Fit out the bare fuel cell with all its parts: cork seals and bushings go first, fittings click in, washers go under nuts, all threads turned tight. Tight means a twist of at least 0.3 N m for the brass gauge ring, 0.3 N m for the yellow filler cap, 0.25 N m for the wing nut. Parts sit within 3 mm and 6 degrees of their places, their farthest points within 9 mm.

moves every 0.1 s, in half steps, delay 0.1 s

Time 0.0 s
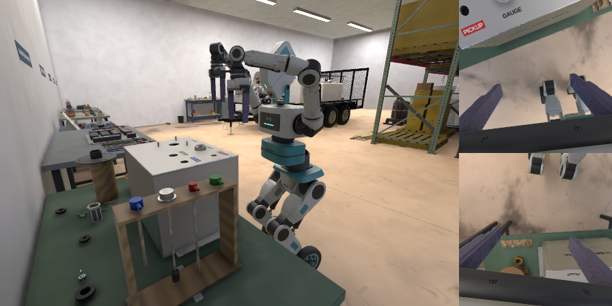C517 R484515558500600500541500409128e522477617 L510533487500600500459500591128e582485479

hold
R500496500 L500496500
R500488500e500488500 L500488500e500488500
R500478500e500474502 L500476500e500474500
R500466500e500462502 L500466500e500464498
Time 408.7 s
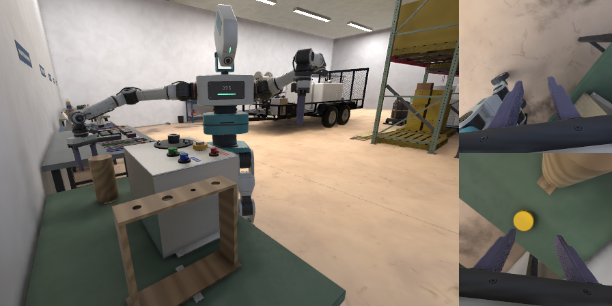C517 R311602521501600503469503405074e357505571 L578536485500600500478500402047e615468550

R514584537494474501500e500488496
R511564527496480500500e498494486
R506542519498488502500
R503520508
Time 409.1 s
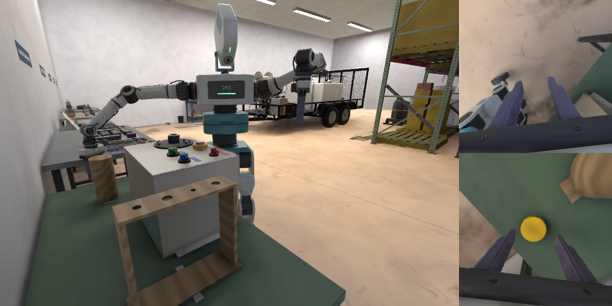C517 R314617528500600500484500401074e357503569 L578536485500600500478500402047e615468550

R500504502500498500500
hold
R500500500
R500502500
R502516500
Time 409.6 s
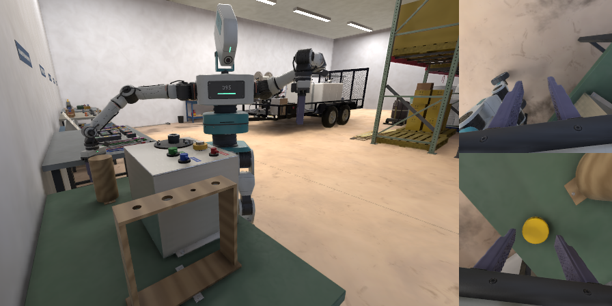C517 R314617528500600500485500401074e357503568 L578536485500600500478500402047e615468550

R502530500
R500536498498500500500
R500536500
R500534500
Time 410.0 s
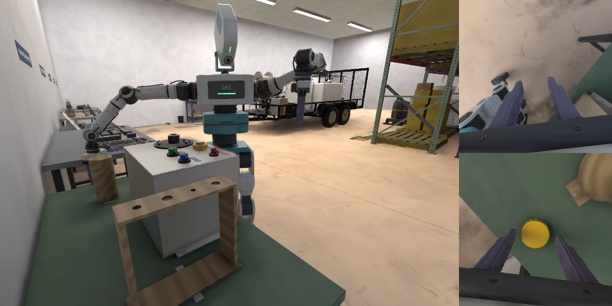C517 R314624528500600500484499401074e357505560 L578536485500600500478500402047e615468550

R500528500e509520471
R500516500e503514488
Re500504498
hold
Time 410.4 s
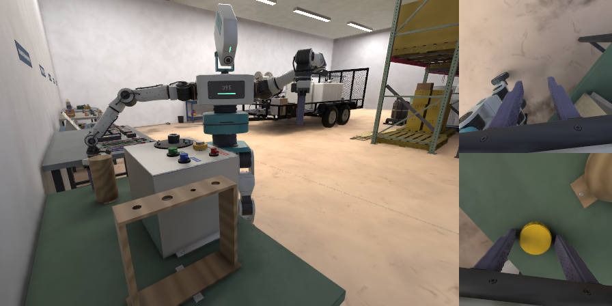C517 R314629528500600500484500401074e358507556 L578536485500600500478500402047e615468550

R500500500500500500460
R500500502500500500460
R500500500500500500460
R500500500
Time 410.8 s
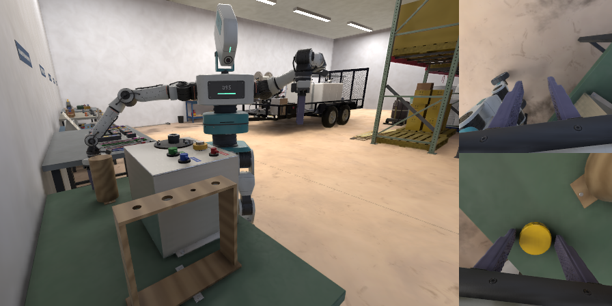C517 R314629528500600499484499401074e358507557 L578536485500600500478500402047e615468550

R500500500500500500460
R500500500500500500490
R500500500500500500490
R500500500500500500490
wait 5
R500484500
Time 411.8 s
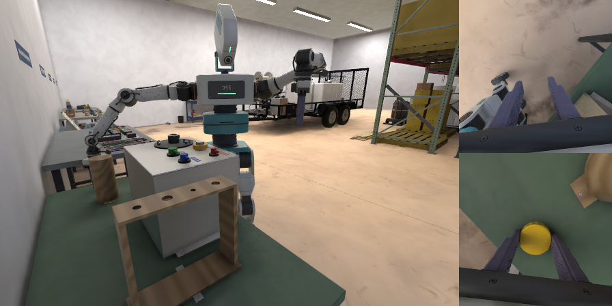C517 R314629528500600499484499401057e358507557 L578536485500600500478500402047e615468550

R502466500
R508446499500498498500
R514430500500494498500e493466565 Le500500500
R526416501500486498500
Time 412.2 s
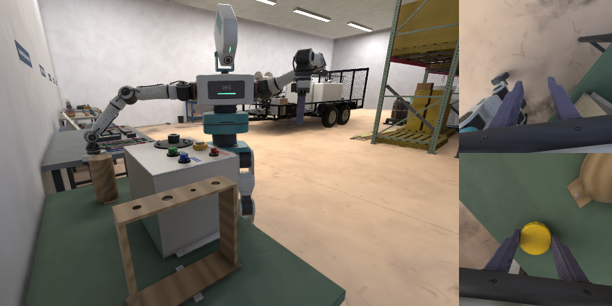C517 R315620528500600499486499401057e357501568 L578536485500600500478500402047e615468550

R540408502502480500500
R554408498500474500500
R563414501500468500500
R570420500500464498500
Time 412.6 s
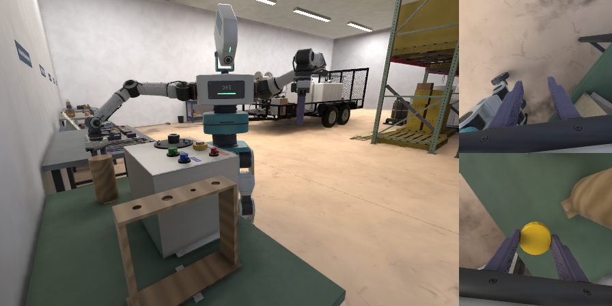C517 R324600528499600500502500400057e358491585 L578536485500600500478500402047e615468550

R574424500500464498500
R574428496502462498500e515480545
R576432492502462498500
R574438482500462496500
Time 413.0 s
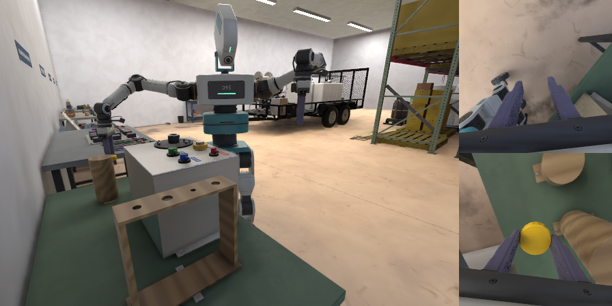C517 R340584528499600500529500404057e361486595 L578536485500600500478500402047e615468550

R574442476500462496500
R575442470502464498500
R575442466502464500500
R574444464500462498500
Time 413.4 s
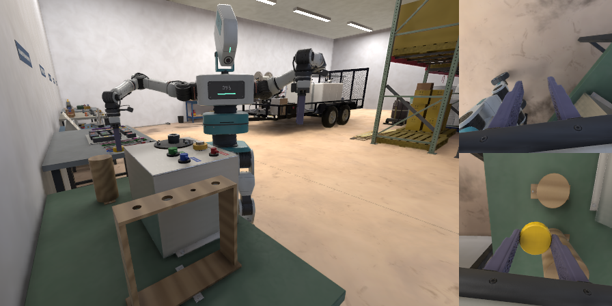C517 R356570523499600500555500416057e362484595 L578536485500600500478500402047e615468550

R572446462500462498500e489514473
R572444460500464498500e486522463
R572444458500464498500e485524451
R574444458500464498500
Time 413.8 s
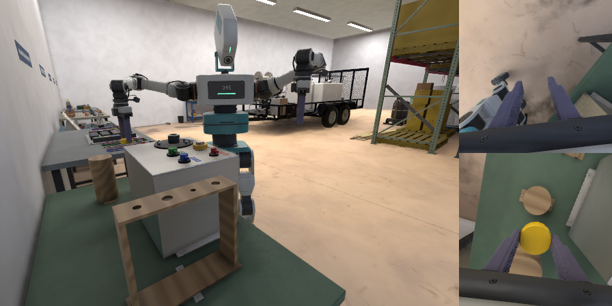C517 R371558514500600500576500435057e359488587 L578536485500600500478500402047e615468550

R576446455500464500500
R577452453500464500500
R579456451502464498500
R581462451502462498500
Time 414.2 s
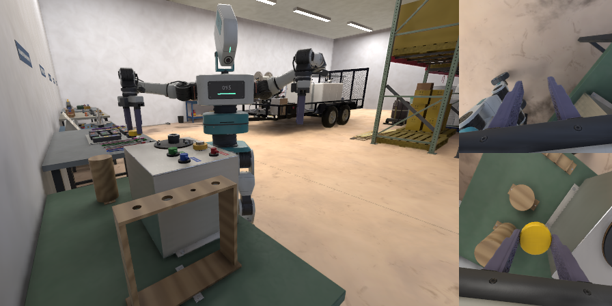C517 R388546505500600500591500458057e357495568 L578536485500600500478500402047e615468550

R581466451500462500500
R580470455498464500500e522530391
R578472459500464498500e529518400
R578478461500464498500e536508407
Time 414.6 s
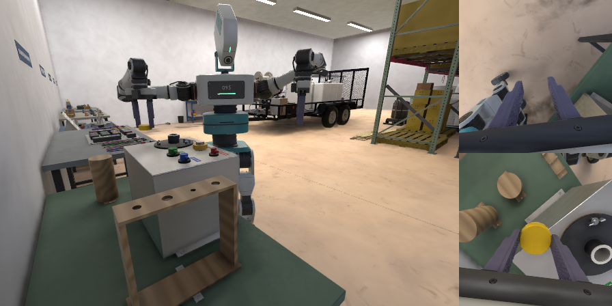C517 R406539495500600500599500485057e362502544 L578536485500600500478500402047e615468550

R578486463500464500500e537498417
R577496467498464500500e536486430
R577504469498464498500e534482442
R573512472500464498500e535480450 Le498498500
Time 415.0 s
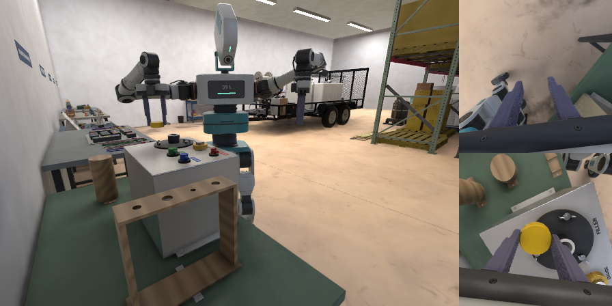C517 R423537487500600500599500513057e370500528 L578537485500600500478500402047e615468550

R568522474500466498500e530480460
R552522482498476498500e525484471
R535516488498484498500e516490482
R517508494
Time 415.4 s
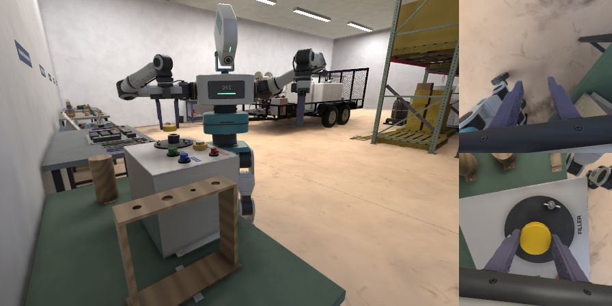C517 R436540482500600500594500534057e376497521 L578536485500600500478500402047e615468550

R504502498500498500500
R500500500
hold
hold
R502506500
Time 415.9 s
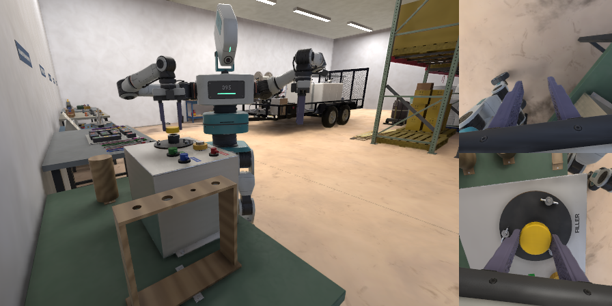C517 R437541482500600500593500536057e376497520 L578536485500600500478500402047e615468550

R502514500
R502518500
R500518500
R500516500
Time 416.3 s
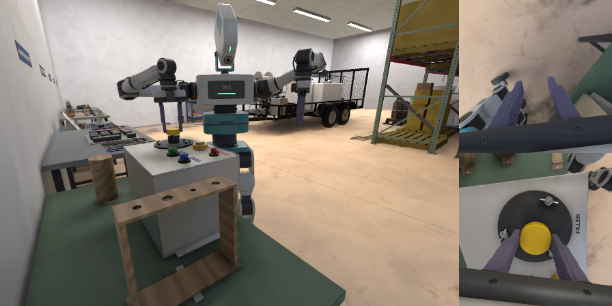C517 R438544482500600500593500536057e376498521 L578536485500600500478500402047e615468550

R500514500500500498500
hold
hold
hold
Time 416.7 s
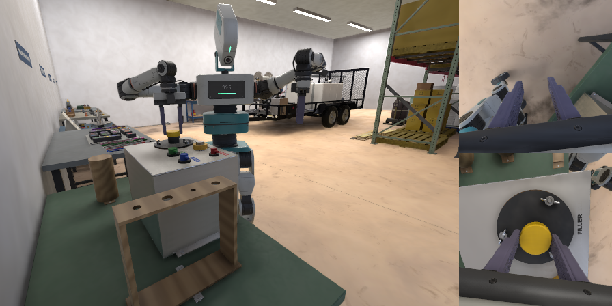C517 R438545482500600499593500536057e376498521 L578536485500600500478500402047e615467550

R500508502502526498500
R500508502502554498500
R500508502502580498500
R502508502502598498500
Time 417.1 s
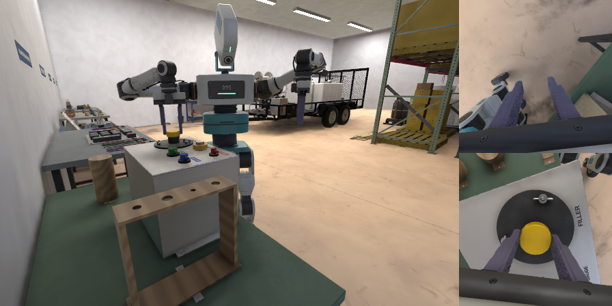C517 R438545482500600499600500501057e376498521 L578536485500600500478500402047e615468550

R502508502502608498500
R500508502500610498500e495496507
R500508502500610498500e495492507
R500508502500610498500
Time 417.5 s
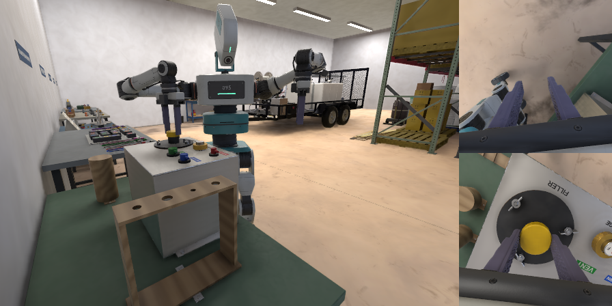C517 R438546482500600499570500428057e376497521 L578536485500600500478500402047e615468550

R500508502500610498500
R500508502500610498500
R500508502498610498500
R500508502498612498500
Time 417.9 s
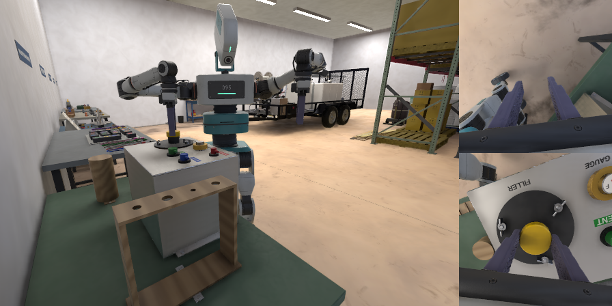C517 R438546482499600499496499400057e376497521 L578536485500600500478500402047e615467550

R500506502498612498500e495494507
R500506502498610500500
R500506502498610500500
R500506502498610500500
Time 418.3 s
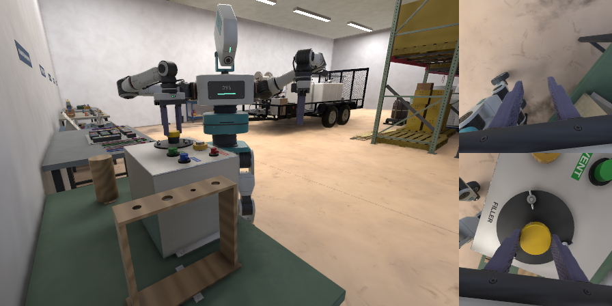C517 R438546482499600500424499435057e376496521 L578536485500600500478500402047e615468550

R500506502500610500500
R500506502500610500500
R500506502500610500500e502492500
R500506502500610500500
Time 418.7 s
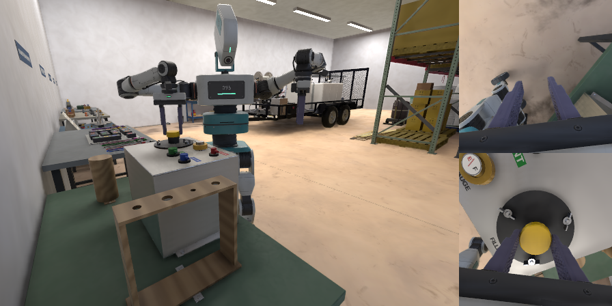C517 R438546482499600500401499512057e376495521 L578536485500600500478500402047e615468550

R500506502500610500500
R500506502500610502500
R500504502500610500500
R500504502500610500500e496494504
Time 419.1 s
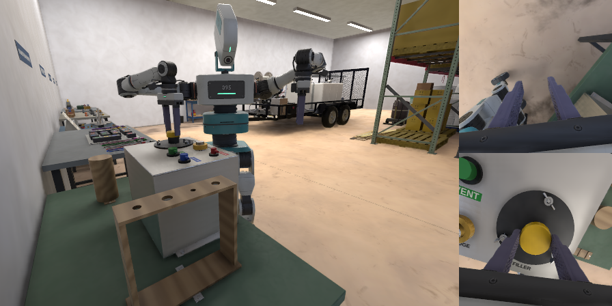C517 R437546482500600500440500580057e376495521 L578536485500600500478500402047e615467550

R500504502502612500500
R500504502502608500500
R500504502502590500500
R500504502502568500500
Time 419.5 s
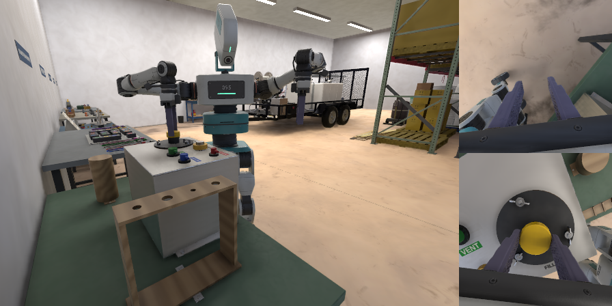C517 R437546482500600500512499599057e376494522 L578536485500600500478500402047e615468550

R500504502500538500500
hold
R500504502502502500500
hold
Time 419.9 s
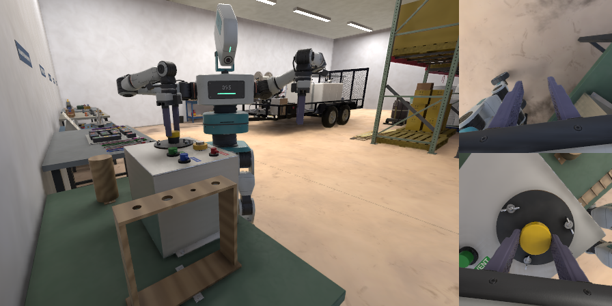C517 R437546482500600500528499596057e376494522 L578536485500600500478500402047e615468550

hold
R500504502502500500512
hold
hold
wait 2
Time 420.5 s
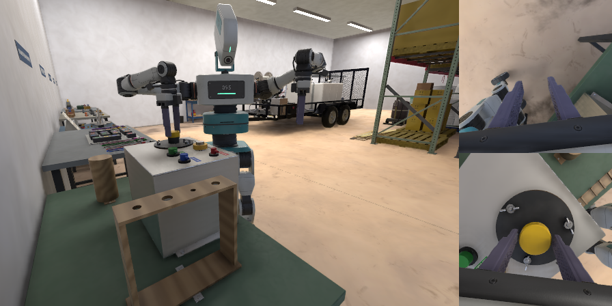C517 R438547482500600501528499596069e376494522 L578536485500600500478500402047e615468550

hold
R500500500500496500500
R500500500500476500500
R500500500500452500500
R500500500500426498500e502496500
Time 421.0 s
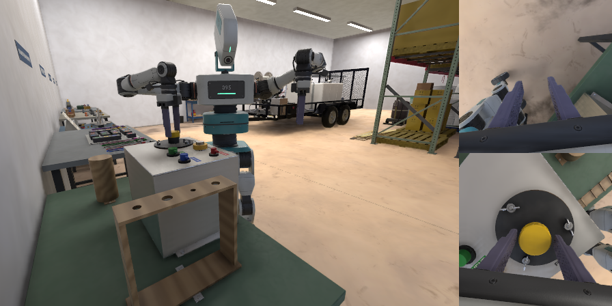C517 R437547482500600501516499599069e376494521 L578536485500600500478500402047e615467550

R502498500500408498500
R500498500498400498500
R500500500498398500500
R500500500500396500500
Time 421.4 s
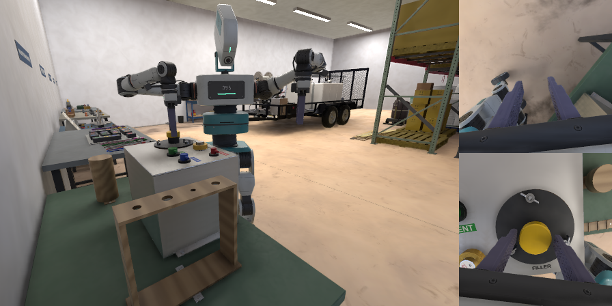C517 R438546482500600501450500587069e376495521 L578536485500600500478500402047e615468550

R500500500500396500500
R500500500500398500500
R500500500500398500500e496500502
R500500500500398498500
